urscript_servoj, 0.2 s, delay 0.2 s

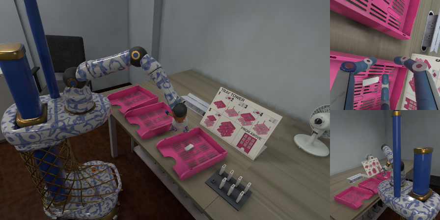R joints 19 61 -31 82 73 64 -79, 579 -242 107, 37 38 -85, 93 -13 35, 47, tips 0 -31 147, 28 16 147, -27 16 147. Torso joints 573. Base. Camera 46 -962 822, 41 72 -56, 89 -44 10
servoj([0.3276, 1.0713, -0.5460, 1.4284, 1.2665, 1.1083, -1.3869])
rq_move(171)
set_thumb([0.000, -0.031, 0.147])
set_index([0.028, 0.016, 0.147])
set_middle([-0.027, 0.016, 0.147])
set_torso([0.573])
set_base([0.000, 0.000, 0.0000])

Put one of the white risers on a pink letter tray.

servoj([0.4236, 1.1014, -0.5220, 1.3956, 1.3991, 1.0652, -1.1864])
